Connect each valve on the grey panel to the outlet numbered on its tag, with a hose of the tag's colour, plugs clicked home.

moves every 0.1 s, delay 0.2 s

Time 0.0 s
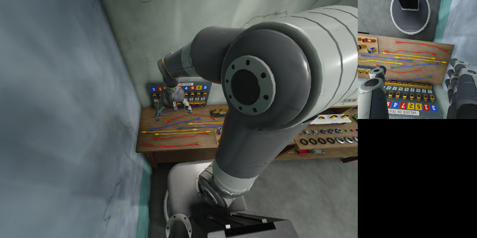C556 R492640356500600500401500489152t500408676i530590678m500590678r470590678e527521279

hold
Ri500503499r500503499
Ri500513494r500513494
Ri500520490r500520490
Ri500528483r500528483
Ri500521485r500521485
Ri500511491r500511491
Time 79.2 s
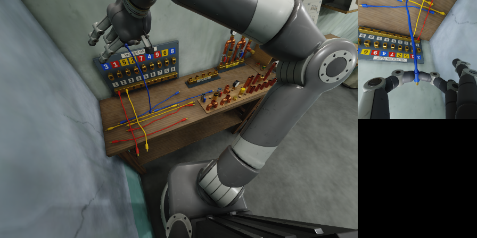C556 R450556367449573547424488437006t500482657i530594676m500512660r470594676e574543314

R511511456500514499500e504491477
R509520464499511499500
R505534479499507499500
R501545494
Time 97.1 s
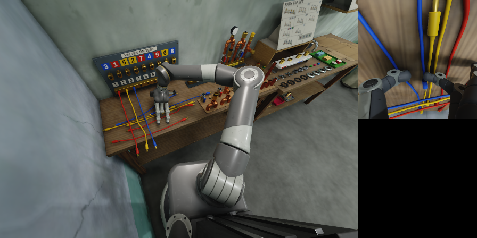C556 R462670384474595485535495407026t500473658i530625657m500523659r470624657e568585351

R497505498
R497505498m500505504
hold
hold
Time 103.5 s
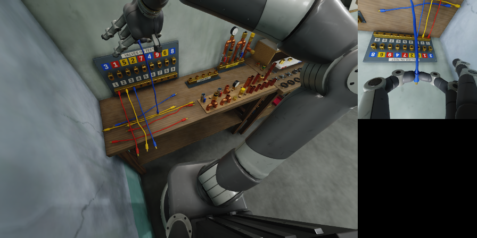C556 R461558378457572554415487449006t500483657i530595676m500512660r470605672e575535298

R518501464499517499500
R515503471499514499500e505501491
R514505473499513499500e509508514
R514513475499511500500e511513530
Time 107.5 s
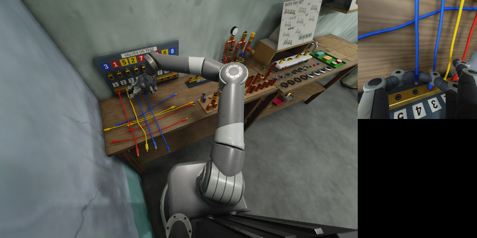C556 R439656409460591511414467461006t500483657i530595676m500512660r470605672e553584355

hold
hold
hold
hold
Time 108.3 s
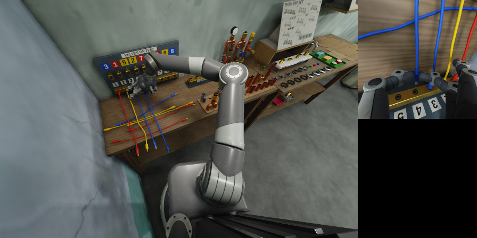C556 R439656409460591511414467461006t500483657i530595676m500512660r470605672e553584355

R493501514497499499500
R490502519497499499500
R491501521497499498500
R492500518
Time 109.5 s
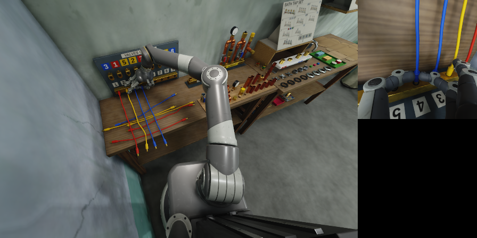C556 R433657423463593506414467462006t500483657i530595676m500512660r470605672e537589359

R499499503
hold
hold
R498499504502500501500
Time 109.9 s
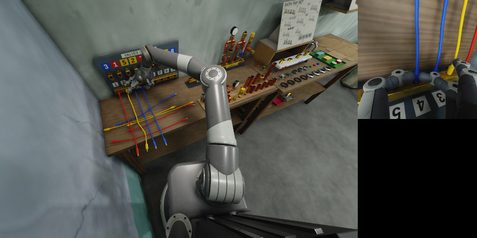C556 R433657424463593505414467462006t500483657i530595676m500512660r470605672e536589359

R498499506504501502500e506503501
R497499508505502502500
R496499509506502503500
R496498510506501503500
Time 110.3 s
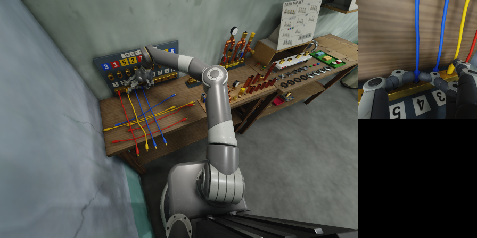C556 R432657424461592509414467462006t500483657i530595676m500512660r470605672e537590359

R497498508505501502500
hold
hold
R498499504t500510495m500485491r500502499
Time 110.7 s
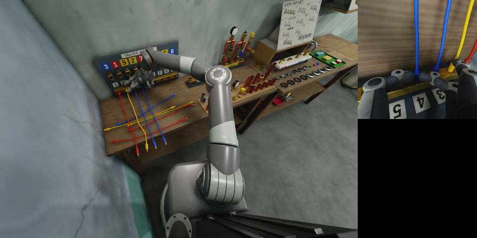C556 R432657426459590516414467462007t500482657i530595676m500512660r470605672e540589359

R500499501t500503498m500494497r500501500
R500499500t500499500m500501500
Rt500498500m500502500
Rt500496500m500503500
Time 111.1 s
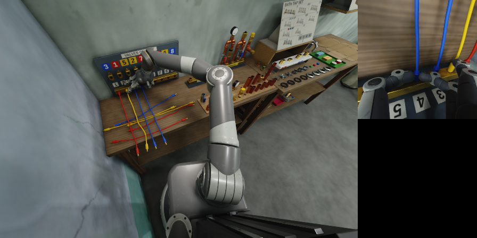C556 R432657425459590516414467461007t500482657i530595676m500513660r470606671e542589358

Rt500495500m500504500
Rt500493501i500514492m500508500r500508494
Rt500497500i500520488m500506500r500514489
Ri500520487r500512492
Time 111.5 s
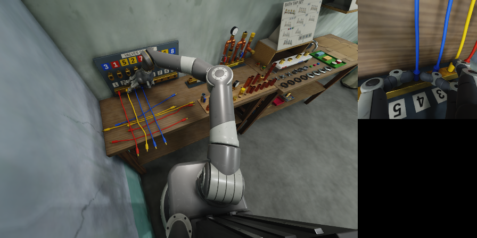C556 R432657425459590517414468461015t500478657i530595676m500517660r470605672e542589358

R500500500t500498500i500515490m500503500r500510492
Ri500510492m500503500r500505496
Ri500507494r500509492
Ri500504496
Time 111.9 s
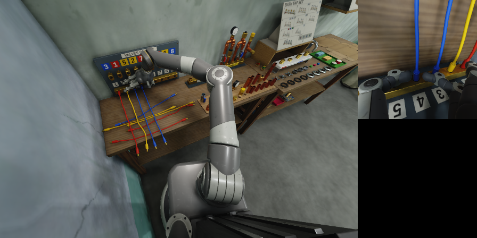C556 R432657425459590517414468461024t500475657i530619662m500522660r470616664e542589358

hold
Ri500502499
hold
hold
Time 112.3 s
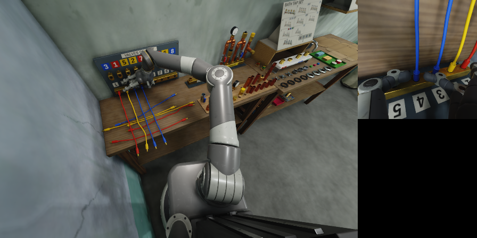C556 R432657425459590517414468461027t500474658i530624657m500524660r470624657e542589358

R500500499
R502499496
R504496492
R508493485
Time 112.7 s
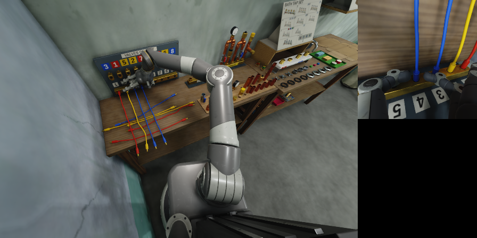C556 R432657425459590516414468461027t500474658i530625657m500524660r470624657e542589358

R511489479
R514481476500500498500e519483491
R517474474501501497500
R516476472500506497500
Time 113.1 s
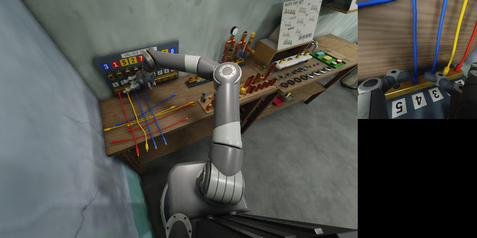C556 R436653417459590517414468461027t500473658i530625657m500524660r470624657e548584356

R515482471499512497500
R511491472498520497500
R508498473498525497500e497473484
R507501472498527498500e494476486
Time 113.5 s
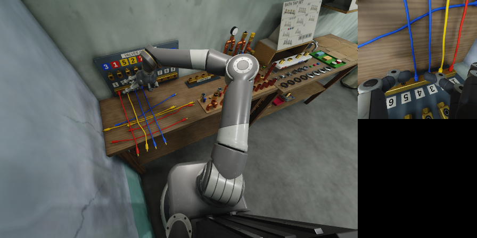C556 R443644405466591523408472474027t500473658i530625657m500524660r470624657e555572349

R507501472497528499500e491476486
R508501472497529499500e488477486
R507502472497529499500e486480487
R506501472497528500500e486482488
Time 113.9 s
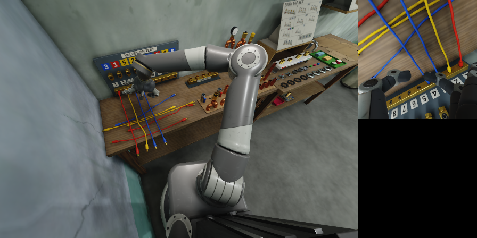C556 R447644393479593531405474515027t500473658i530625657m500524660r470624657e553560342

R507500472498528500500e486484489
R507500471498528500500
R507500472497528500500
R507500473497528501500
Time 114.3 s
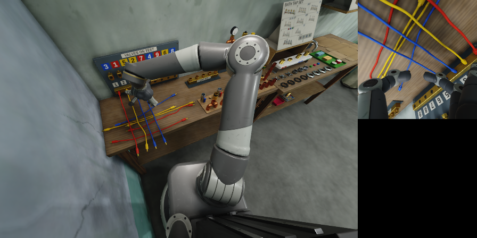C556 R450645381494594534421474555027t500473658i530625657m500524660r470624657e547552337

R508500472497528501500e488492493
R508500472498528501500e489494494
R507500472498528501500e490494494
R507500472498528501500e491494495
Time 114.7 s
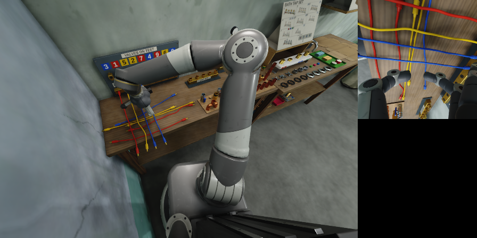C556 R454645368506595531452476584027t500473658i530625657m500524660r470624657e542547333

R507499472498528501500e493495496
R507500472498528502500
R507501472499528502500
R507501472499528502500
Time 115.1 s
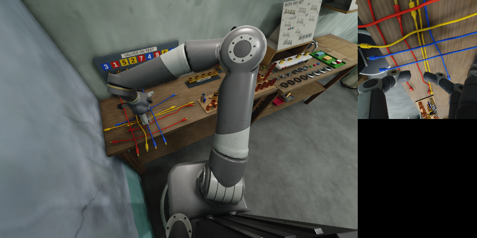C556 R457645355516596523493477597027t500473658i530625657m500524660r470624657e539544330

R507501472499528502500e500499498
R508505473499528502500e501501501
R508509473499528502500e501501501
R507511472500528502500e501501501
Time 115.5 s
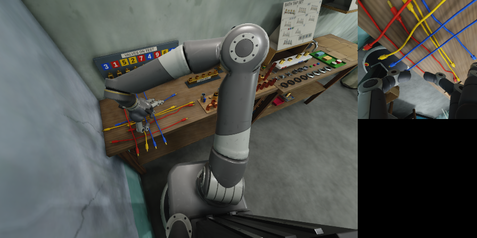C556 R460645343521597515536479591027t500473658i530625657m500524660r470624657e538542328

R507512471500528502500e502501501
R507512472500528502500e503501501
R507513474501527502500e503501502
R506517478501522502500e501504504
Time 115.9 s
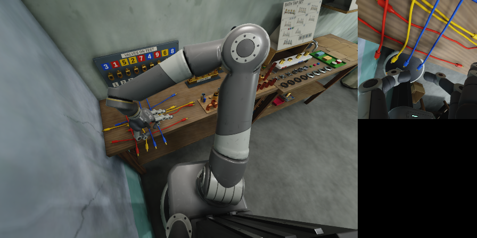C556 R464650330522597505572480567027t500473658i530625657m500524660r470624657e538543328

R504521483500517501500
R502520491500509501500
R500516497500503501500
R501509499
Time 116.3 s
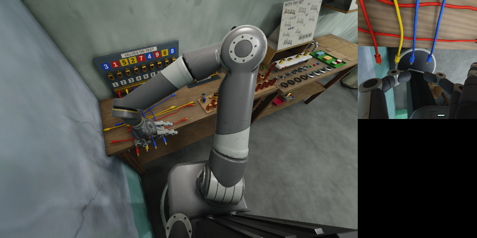C556 R466658321521598500589481541027t500473658i530625657m500524660r470624657e538544330

hold
hold
hold
hold
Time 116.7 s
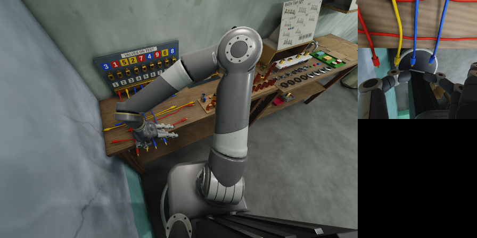C556 R466662321520598500590481540027t500473658i530625657m500524660r470624657e537545331

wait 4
R500500501
hold
hold
hold
R499507501502501501500
R497514502504503502500
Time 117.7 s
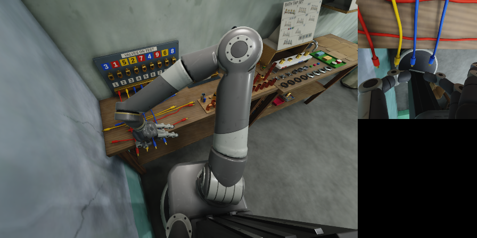C556 R466662321520598500590481540027t500473658i530625657m500524660r470624657e537545331

R495521503506505504500e491505505
R494524504507505504500e489506506
R496522505505503503500e490506506
R498517506503501502500e493506506
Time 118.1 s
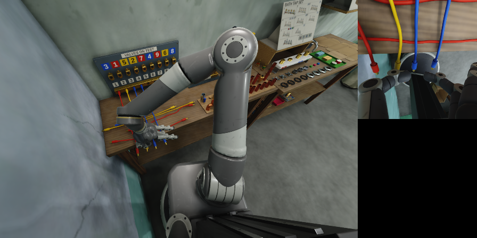C556 R465668322518598504592482535027t500473658i530625657m500524660r470624657e535546332

R500511506
R501507505
R500504502
hold
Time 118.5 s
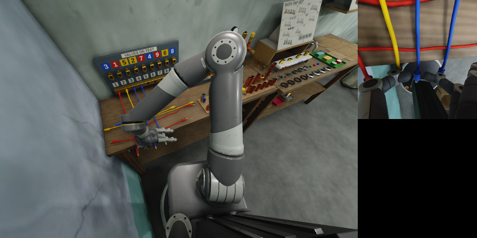C556 R463675324515598509593483532027t500474658i530625657m500524660r470624657e531549335

hold
hold
hold
Rt500500501
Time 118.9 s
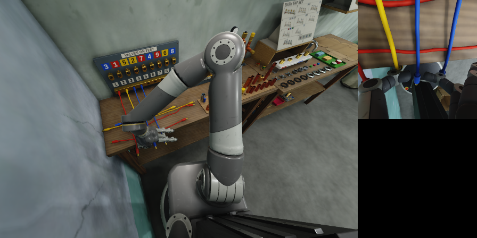C556 R463676325515598509593483532027t500474658i530625657m500524660r470624657e531550336

hold
hold
R500500500502500500500t500505500m500495500
R500499500503500501500
Rm500495500
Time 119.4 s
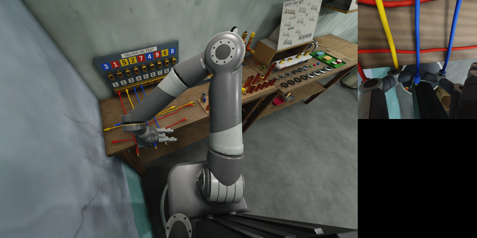C556 R463676325515598509593483532027t500474658i530625657m500524660r470624657e531550335

Rt500503500m500495500
Rt500503500m500495500
Rt500503500m500495500
Rt500504500m500495500
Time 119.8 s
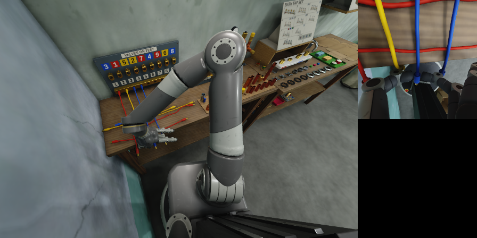C556 R463676325514598512593483532017t500478658i530625657m500518660r470624657e530548334

Rt500501499m500497499
R500497500t500505496i500497503m500490494r500496504
R500492500t500510493i500493506m500483489r500493506
R500484501t500511493i500491508m500481488r500493506
